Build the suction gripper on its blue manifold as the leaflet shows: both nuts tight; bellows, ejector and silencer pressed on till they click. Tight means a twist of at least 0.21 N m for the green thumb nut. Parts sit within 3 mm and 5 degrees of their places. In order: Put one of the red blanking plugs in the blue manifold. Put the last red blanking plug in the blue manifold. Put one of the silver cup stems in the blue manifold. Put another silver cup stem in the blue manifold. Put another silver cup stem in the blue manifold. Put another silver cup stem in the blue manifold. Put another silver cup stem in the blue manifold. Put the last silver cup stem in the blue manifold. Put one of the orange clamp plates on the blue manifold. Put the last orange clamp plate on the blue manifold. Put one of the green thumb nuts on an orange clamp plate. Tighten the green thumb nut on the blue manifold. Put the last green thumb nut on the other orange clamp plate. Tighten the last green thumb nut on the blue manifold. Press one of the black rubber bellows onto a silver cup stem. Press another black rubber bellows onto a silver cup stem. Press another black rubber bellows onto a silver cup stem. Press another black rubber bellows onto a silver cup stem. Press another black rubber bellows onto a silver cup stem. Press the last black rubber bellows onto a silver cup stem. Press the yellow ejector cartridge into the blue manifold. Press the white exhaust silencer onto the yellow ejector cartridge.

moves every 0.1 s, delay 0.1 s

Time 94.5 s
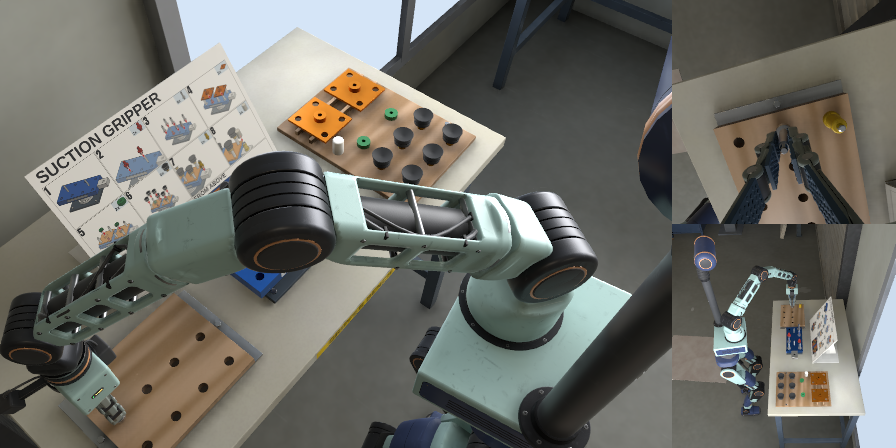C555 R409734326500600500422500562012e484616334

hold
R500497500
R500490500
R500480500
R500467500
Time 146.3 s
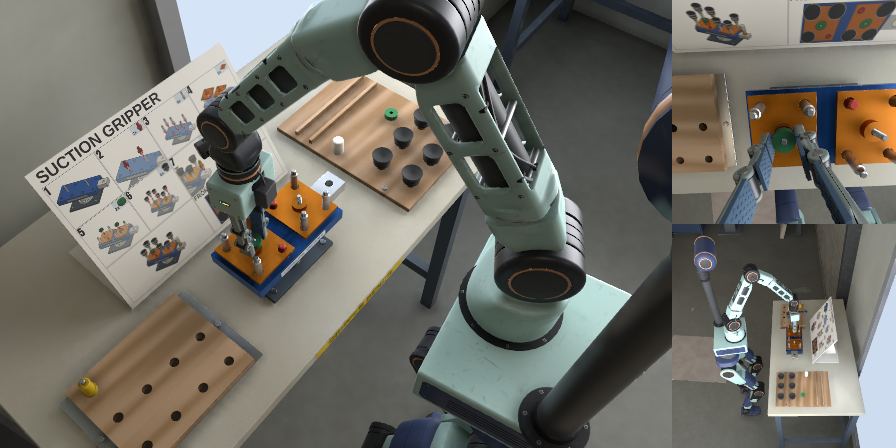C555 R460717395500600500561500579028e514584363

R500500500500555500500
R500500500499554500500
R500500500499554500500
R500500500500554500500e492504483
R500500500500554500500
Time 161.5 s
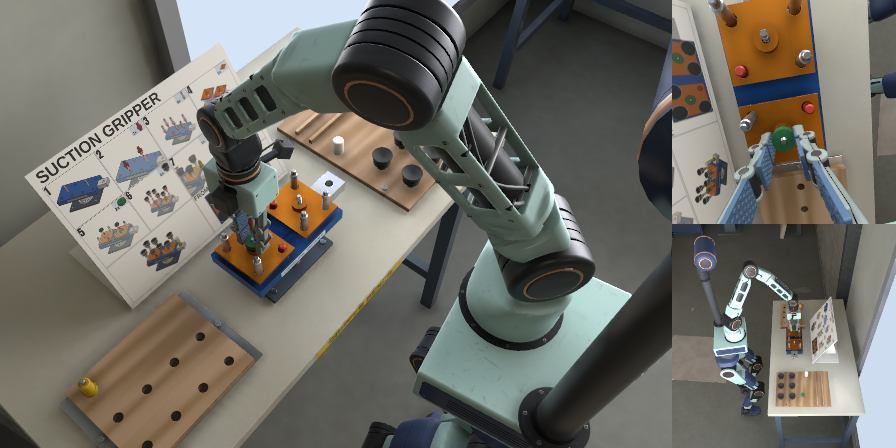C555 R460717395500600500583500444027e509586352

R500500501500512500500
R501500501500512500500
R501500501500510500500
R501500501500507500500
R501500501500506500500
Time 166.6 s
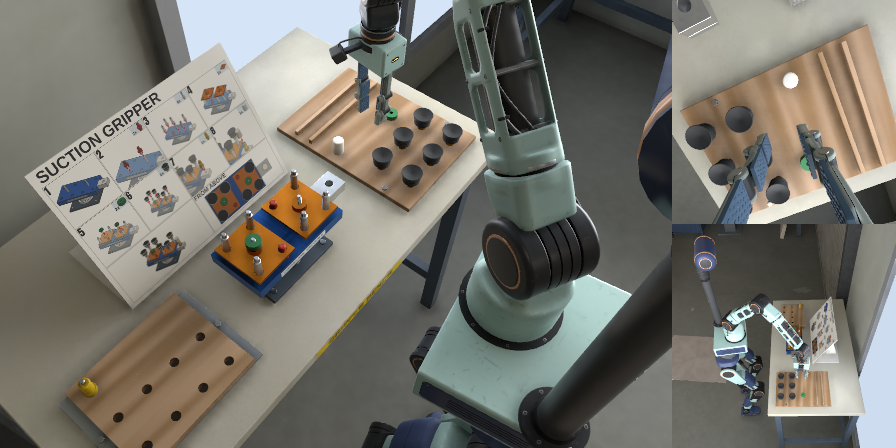C555 R518724483500600499429501571038e537600416

R525523537501490500500
R521522531501492500500
R514520521501495500500
R507515511
R502507504
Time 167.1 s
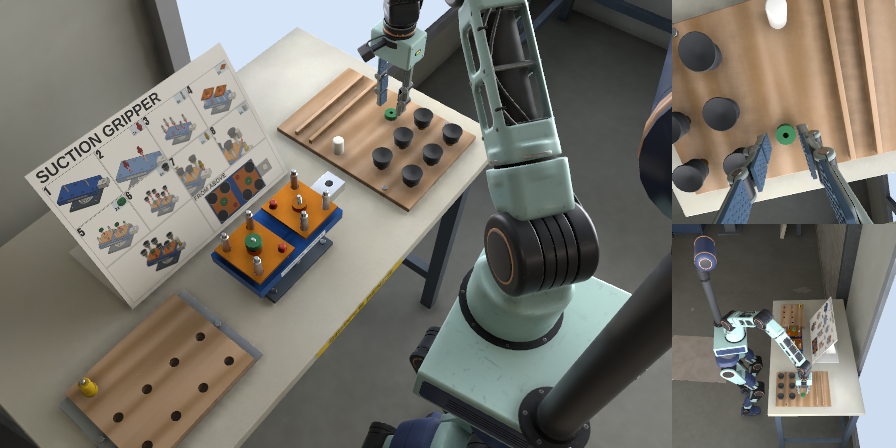C555 R527735497500600499421501561038e542612428

hold
hold
hold
R500506500501500500504
R500513500
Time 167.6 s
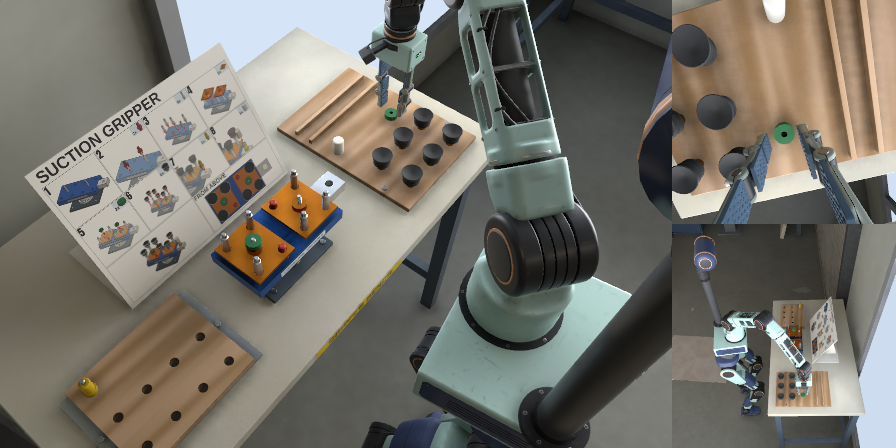C555 R527736497500600500421500562039e541613428

R500515500
R500511500
R500506500
hold
hold
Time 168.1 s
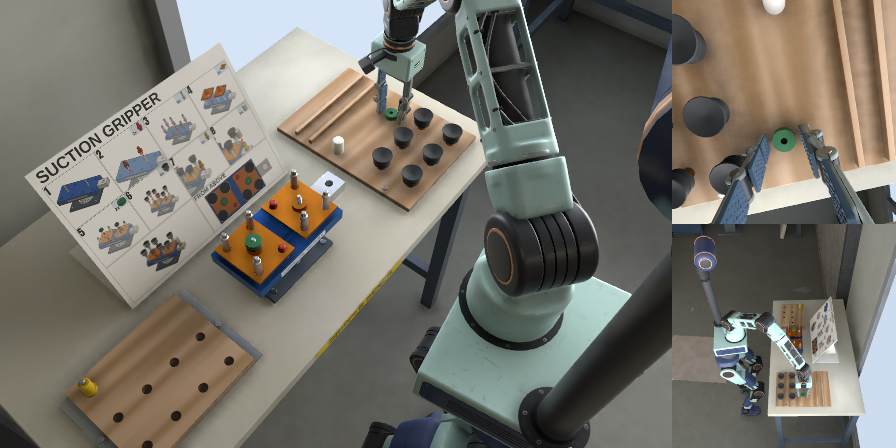C555 R527741497500600500421500562042e541615430

R500500500500500500460
R500500500500500500460
R500500500500500500460
R500500500500500500465
hold
hold
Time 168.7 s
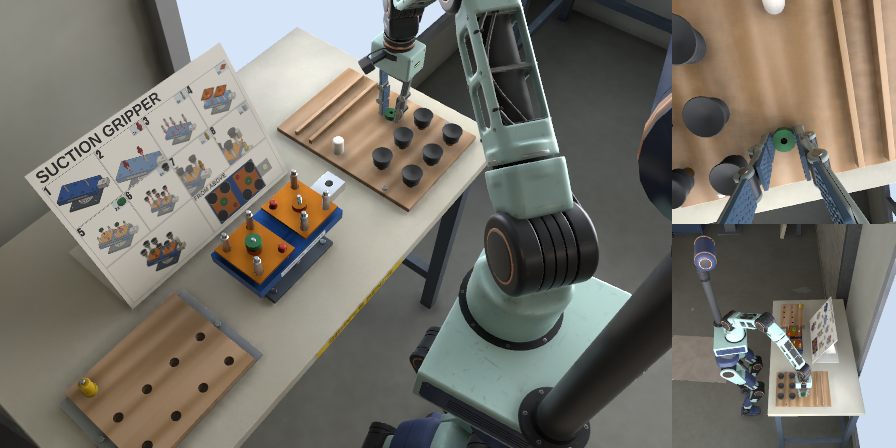C555 R527741497500600500421500562027e541615430

R500498500
R500492500e498496497
R499484498e498491494
R494474490e498481487
R488466481e496472479
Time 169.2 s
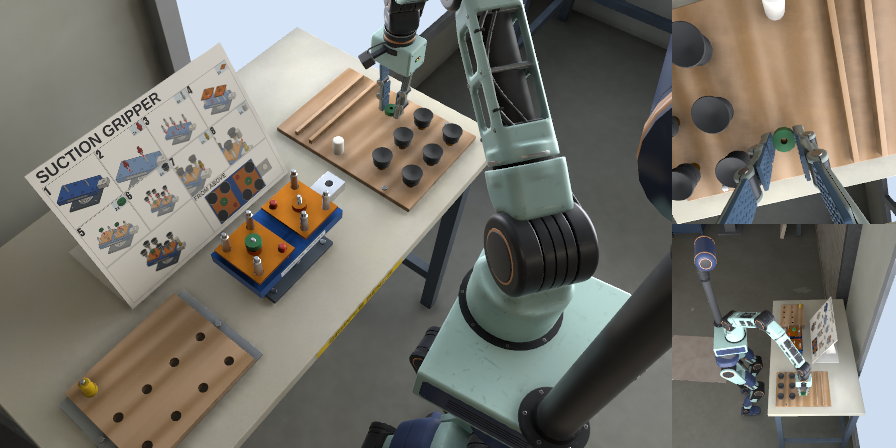C555 R526735496500600501421500562027e541610426

R482465471499500500500e493468473
R479468464
R476472460
R475473459
R474474458
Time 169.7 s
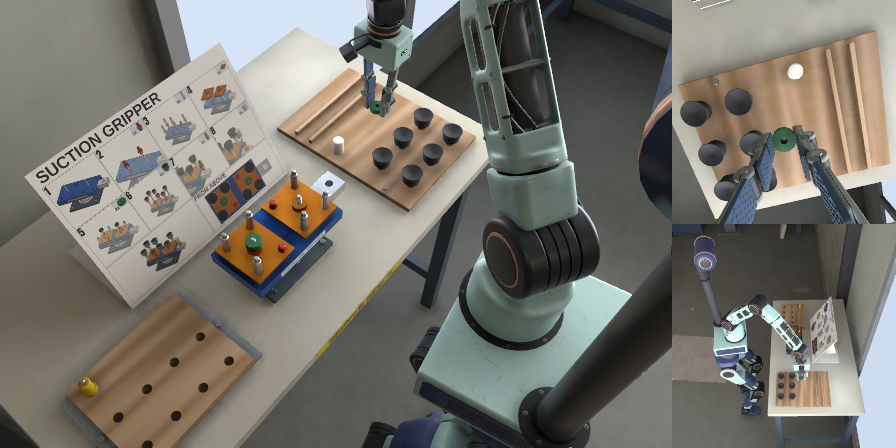C555 R514717476500600501421499562027e537593409

R474476458
R473478457
R473479457
R473480456
R473482455
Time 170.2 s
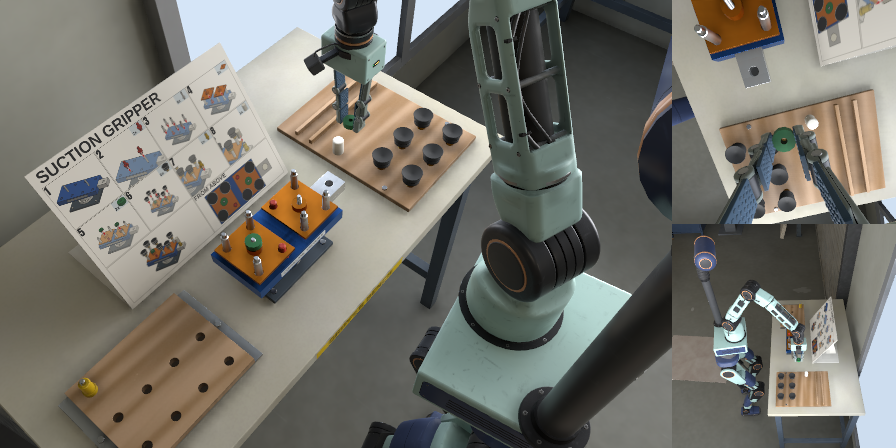C555 R500705453500600500421500562027e536582391

R473484455
R472487455
R471491454
R472497455
R475510459
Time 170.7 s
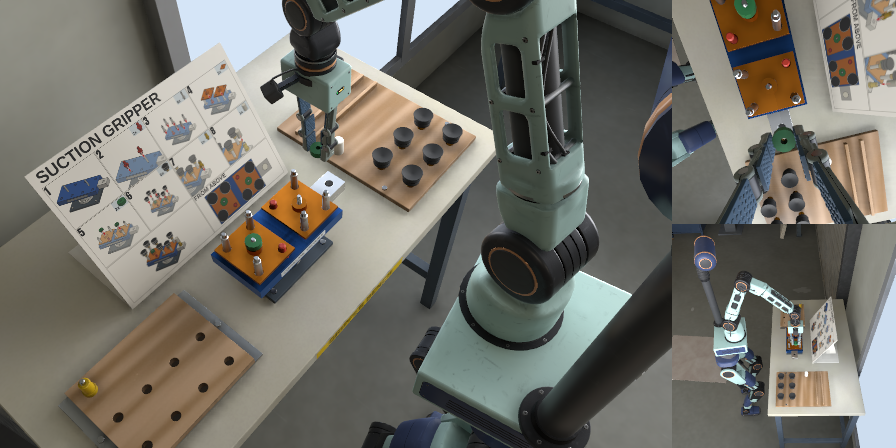C555 R485699428500600500421500562027e537577378

R479522467
R488525481
R496522493
R500512500
hold
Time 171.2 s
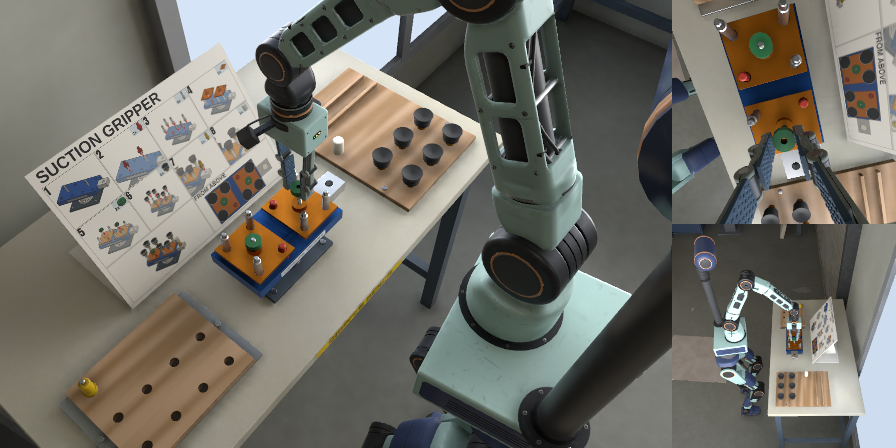C555 R479710418500600500421500562027e531579379

R500500500
R500500500
hold
R500502500
R499504500
R499505500
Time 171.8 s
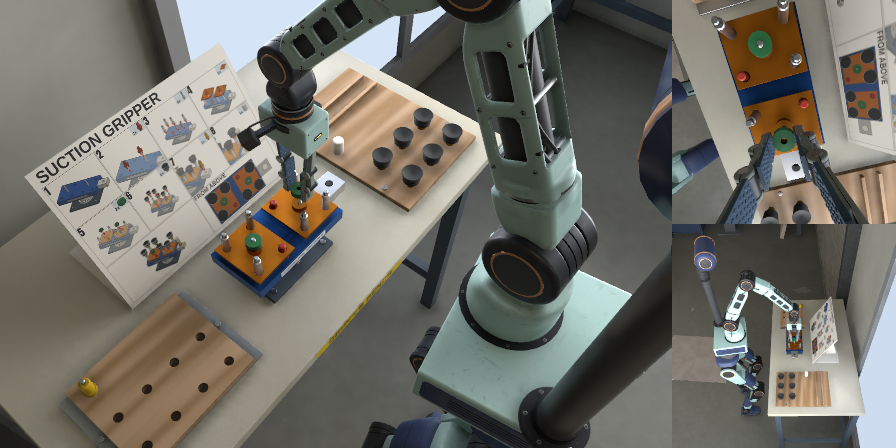C555 R479710418500600500421500562027e530579380

R500505500
R500505500
R500505500
R500505500
R500505500
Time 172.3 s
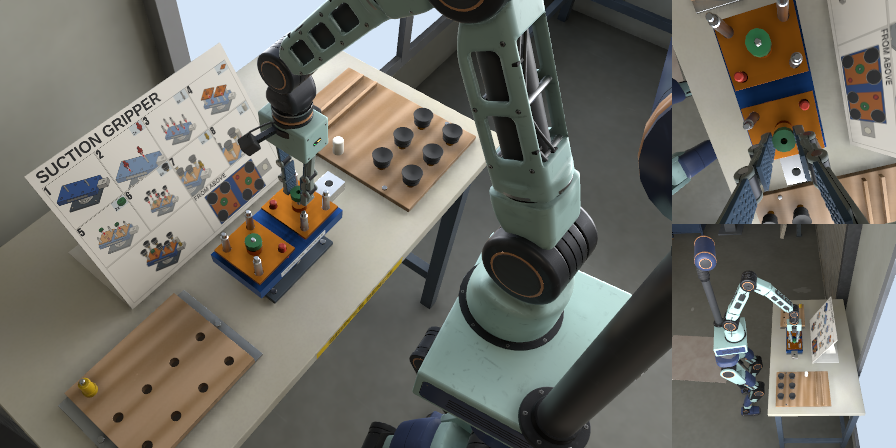C555 R479713418500600500421500562027e529580381

R500505500
R500505500
hold
hold
hold
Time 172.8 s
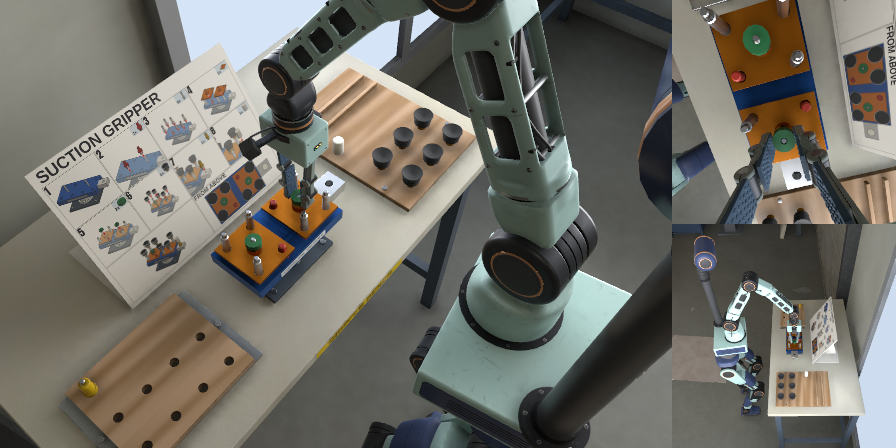C555 R479715418500600500421500562027e528581382

R500501500500504500500
R500501500500510500500
R500502500500525500500
R500502500500540500500
R500501500500546500500
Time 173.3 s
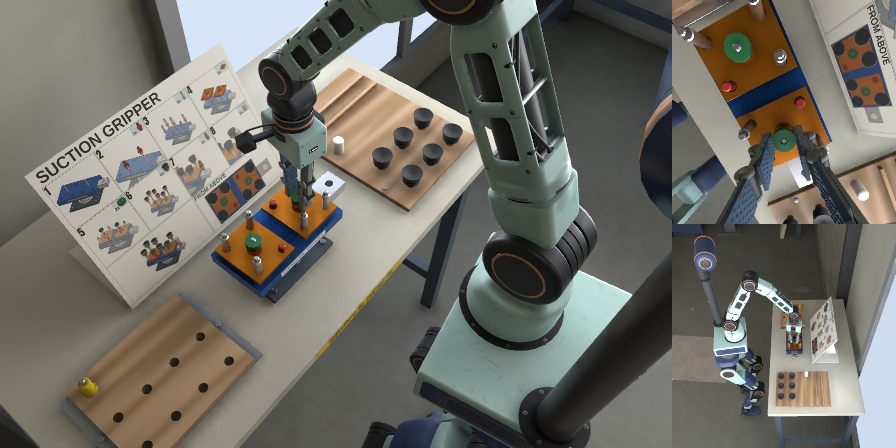C555 R479715418500600500448500586027e527581380

R500501500500547500500
R500502500500547500500
R500502500500548500500
R500502500500547500500
R500502499500547500500
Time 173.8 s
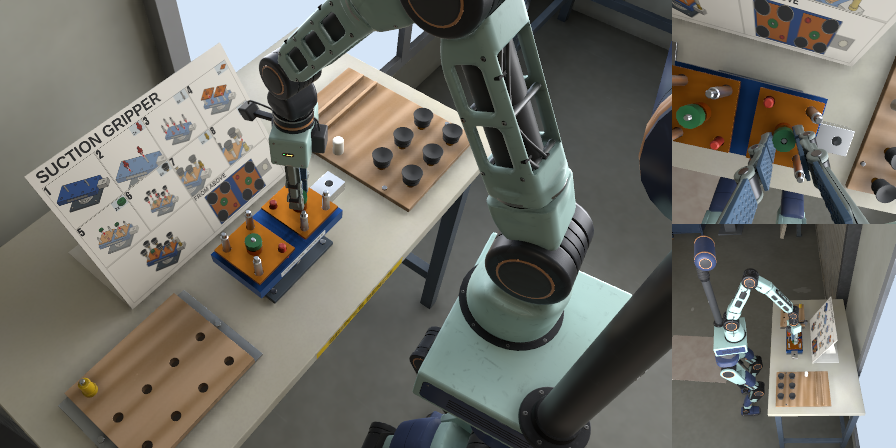C555 R479715418500600500525500597027e524581377

R500502499499548500500
R500502499499548500500
R500502499499548500500
R500502499499548500500
R500503499499548500500
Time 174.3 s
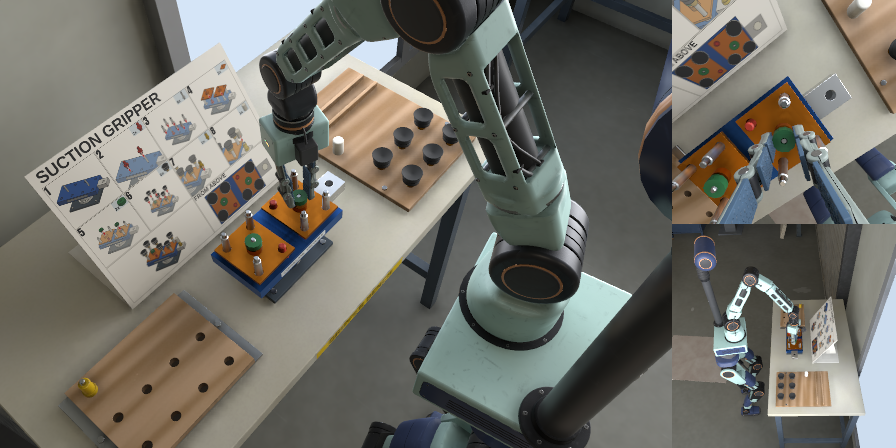C555 R479715419500600500595500533027e520582371

R500503499500547500500
R500503499500547500500
R500503499499547500500
R500504499499548500500
R500503499500548500500
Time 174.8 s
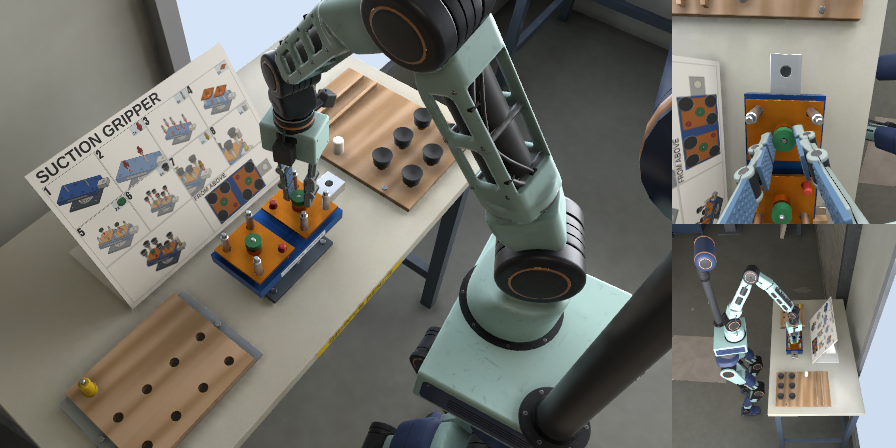C555 R479715419500600500589500455027e516583367

R499503499500547499500
R499504499499547499500
R500504499499548500500
R500504499499547500500
R500503499499547499500
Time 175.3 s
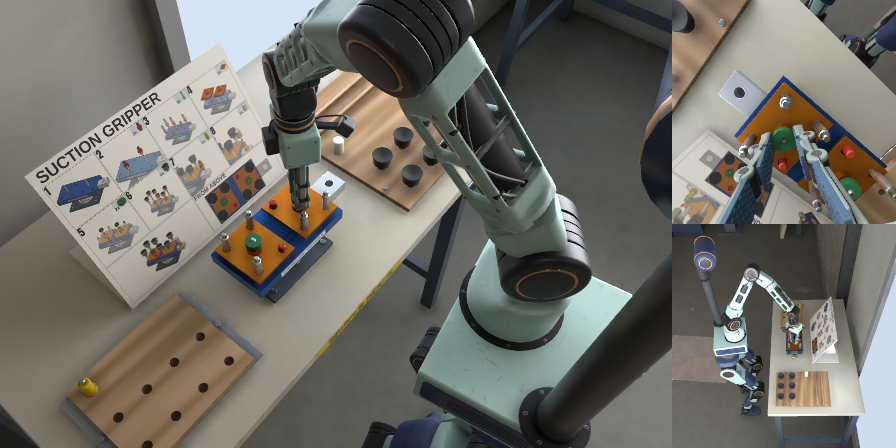C555 R479715419499600500512501401027e510586360

R500504499499548499500
R500504499499547500500
R500504499499534500500
hold
R500504499499503500500
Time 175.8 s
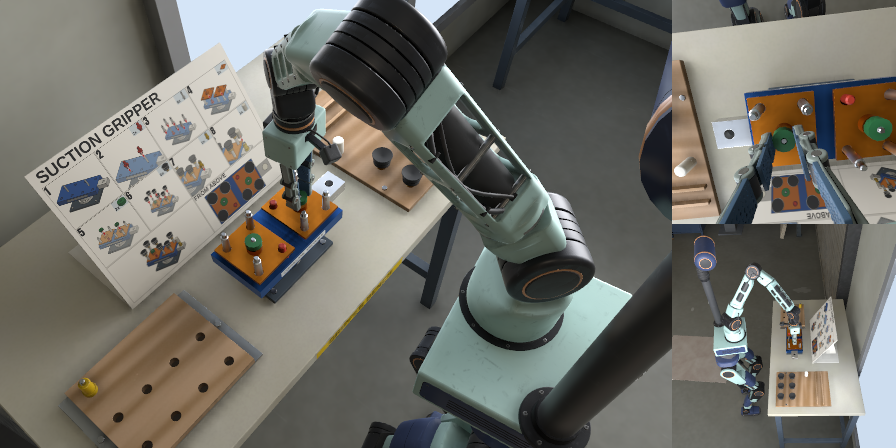C555 R479715418500600501449500414027e505589355

hold
R500504499499500500514
R500504499500497500511
R500503500500492500500
R500500501500477500500
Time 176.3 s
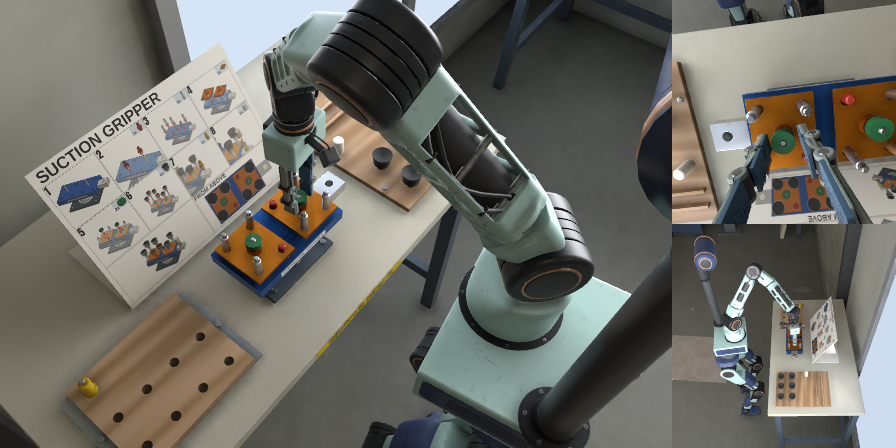C555 R479716418500600500453500412038e505589355

R500500501500459500500
R500500500500448500500
R500499500500446501500
R500499500500446501500
R500500500500446500500
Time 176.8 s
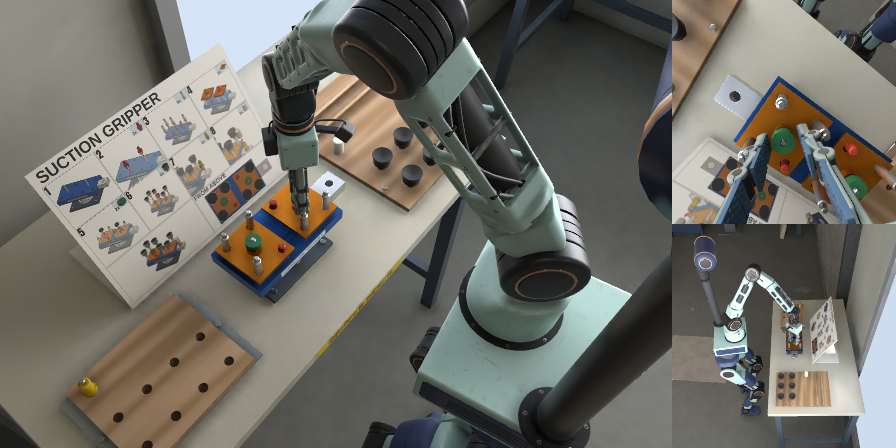C555 R479716418500600500531500405038e510586361

R500500500500446500500
R499500500500446500500
R500500500500446500500
R500500500500446501500
R500500500500446501500
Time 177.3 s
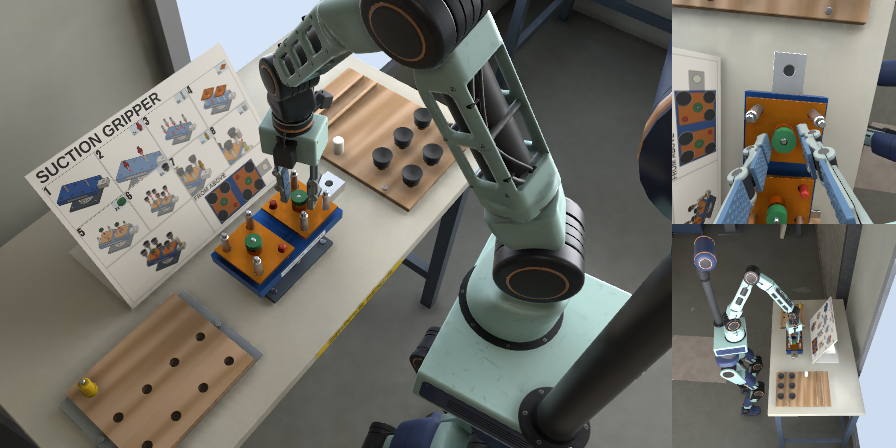C555 R479716418500600500599500488038e517583370

R500499500500446500500
R500499500500446500500
R500500500500446500500
R500500500500446500500
R500500500500446500500
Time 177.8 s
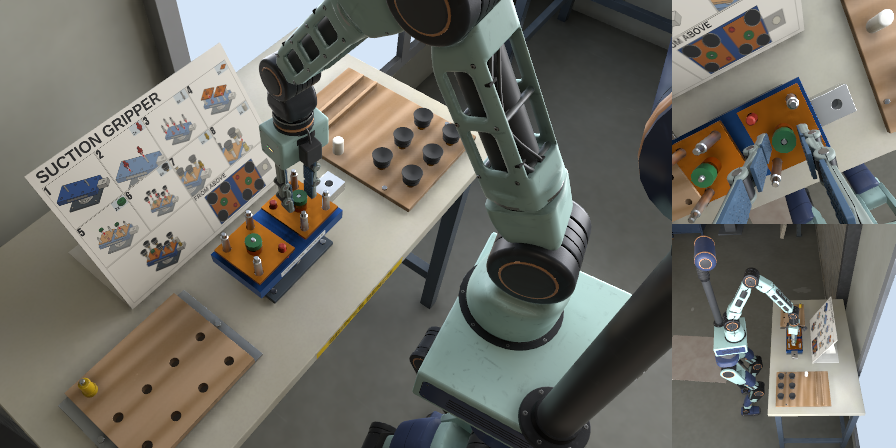C555 R479716418500600500562500579038e522582376

R500500500500446500500
R500500500500445500500
R500500500500446500500
R500500501500446500500
R500500500500446500500
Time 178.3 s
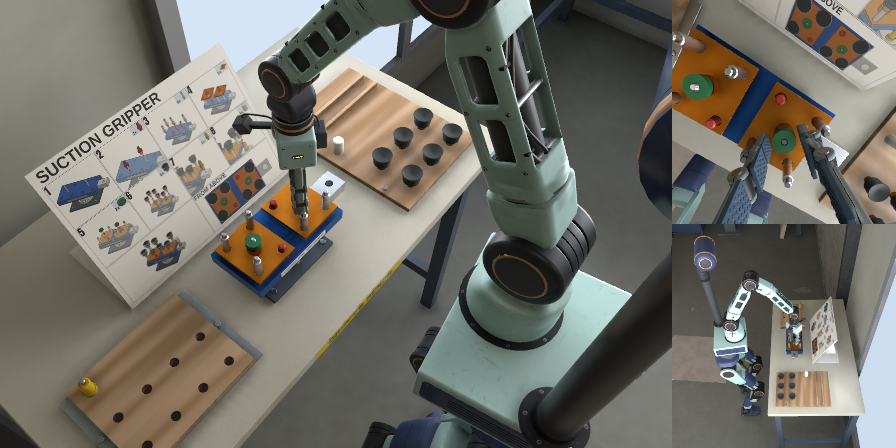C555 R479716418500600500464500593038e527581381

R500500500500445500500
R500500500500446500500
R500500500500446500500
R500500500500446500500
R500500500500446500500
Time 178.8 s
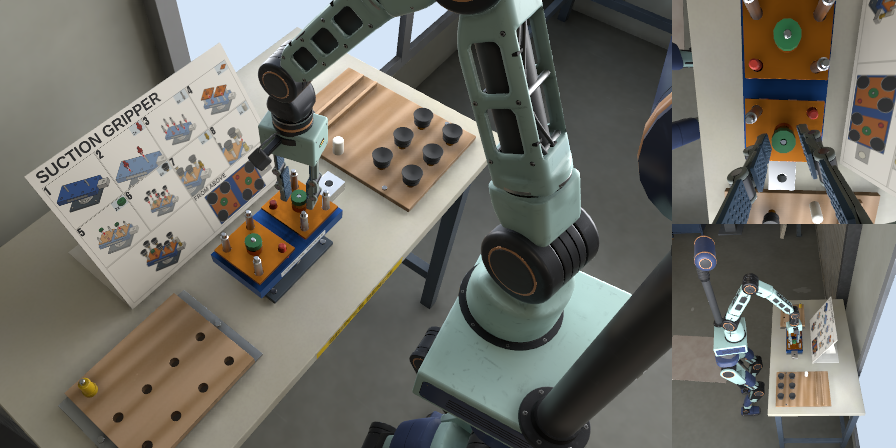C555 R479716418500600500401500517038e531582387

R500500500500446500500e506501508
R500501500500446500500
R500501500500462500500
R501500500500485500500
hold
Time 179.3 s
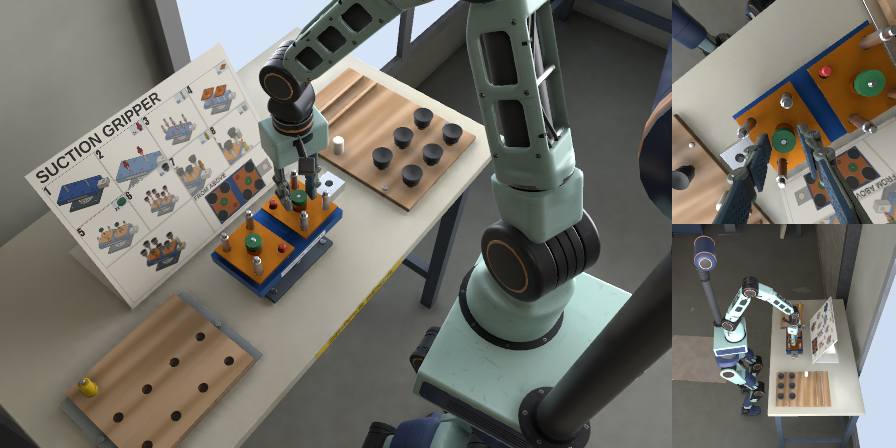C555 R479716418500600500416500445038e534582390

hold
R500500500500504500462
R500500500500511500500
R500500500500529500500
R500500500500546500500
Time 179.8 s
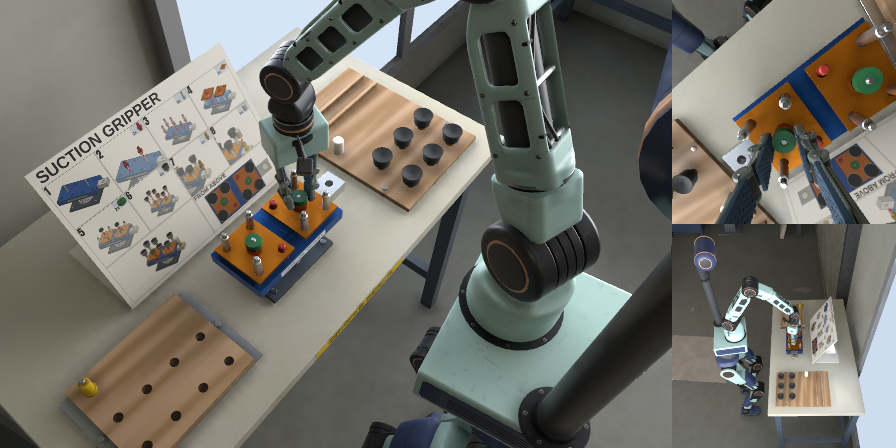C555 R479716418500600500407500465028e533582389

R500500500500553500500
R500500500500554500500
R500500500500554500500
R500500500500555500500
R500500500500555501500
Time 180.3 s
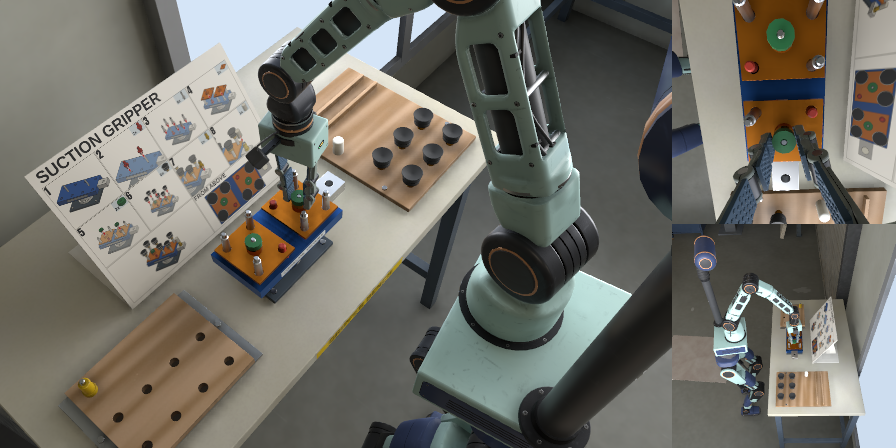C555 R479716418500600500421500561028e529581384

R500500500500554501500
R500500500500554500500
R500500500500555500500
R500500500500554500500
R500500500500554500500
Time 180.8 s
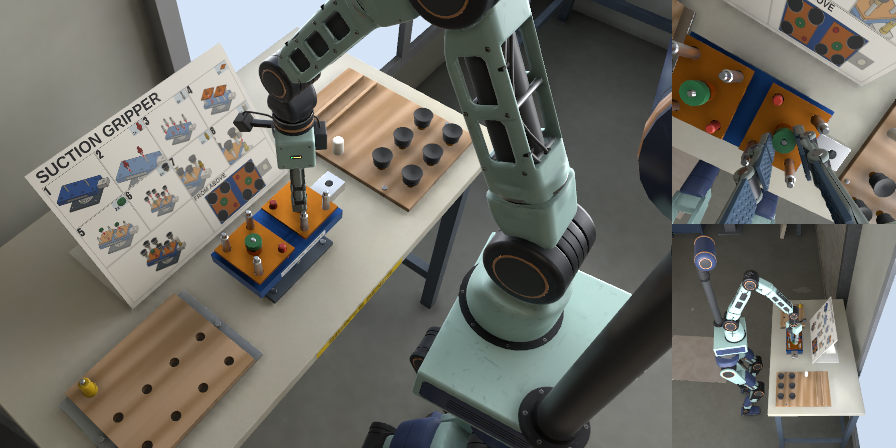C555 R479716418500600500511500599028e525581379

R500500500500554500500e490501487
R500500500500555500500
R500500500500554500500
R500500499499554500500
R500500499499555500500
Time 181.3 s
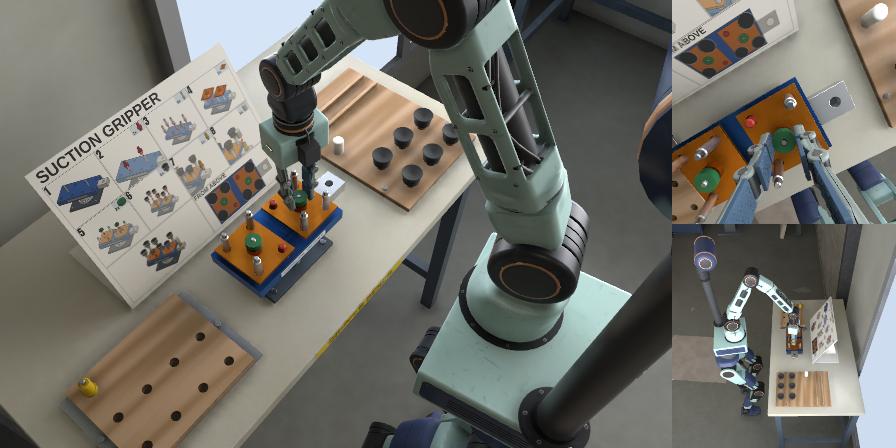C555 R479716419500600500591500542028e520582373

R500500499500555500500
R500500499500555500500
R500500499499554500500
R500500499499554500500
R500500499500554500500
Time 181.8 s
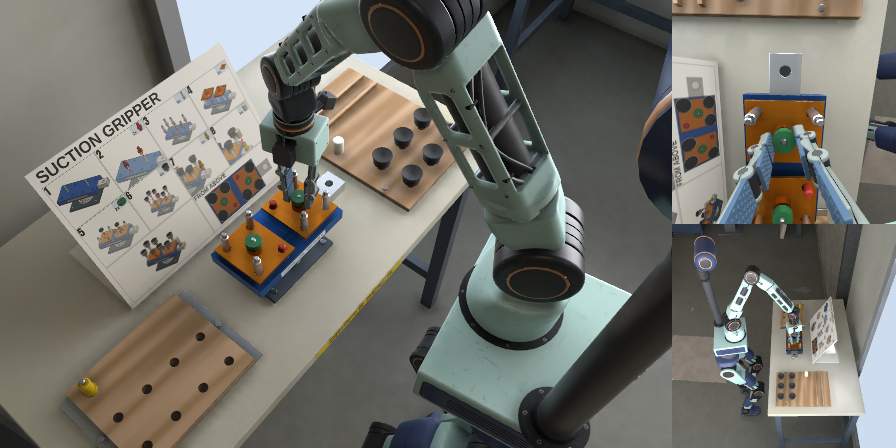C555 R479716419500600500583500444028e515584367

R500500499500554499500
R500500499499554499500
R500500499500554500500e485508484
R500500499500554499500
R500500499499555499500
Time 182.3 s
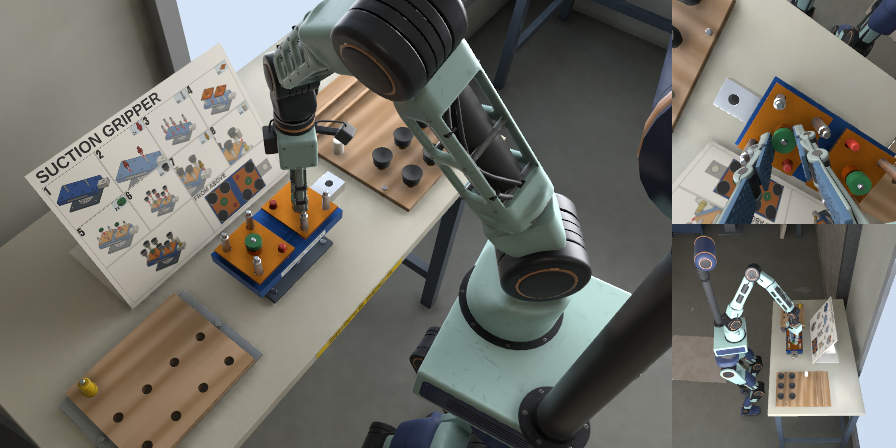C555 R479716419500600500505500400028e510586361

R500500499499551500500
R500500499500531500500
R500500500500511500500
hold
hold
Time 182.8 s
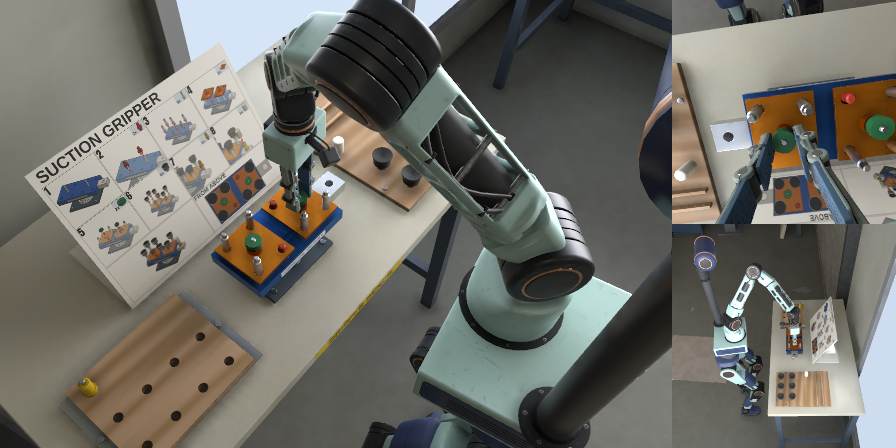C555 R479716418500600500449500414028e504590355

R500500500499496500514
R500500500499489500510
R500500499500472500500
R500500500501454500500
R500500500500446500500
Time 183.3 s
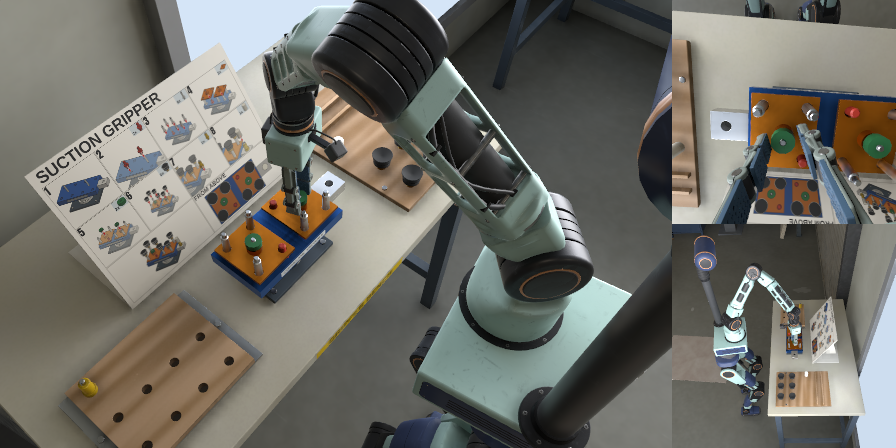C555 R479716418500600500487500401038e507588358

R500499500500446500500
R500499501500447501500
R500500500500446501500
R500500500500446500500
R500499500500445500500
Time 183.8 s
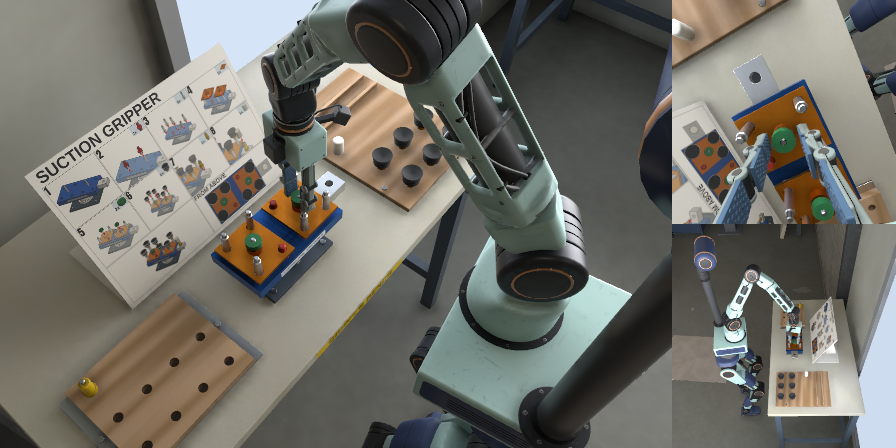C555 R479716418500600500578500437038e514584366

R500499500500445500500
R500500500500445500500
R500500500500446500500
R500500501500446501500
R500500500500446500500
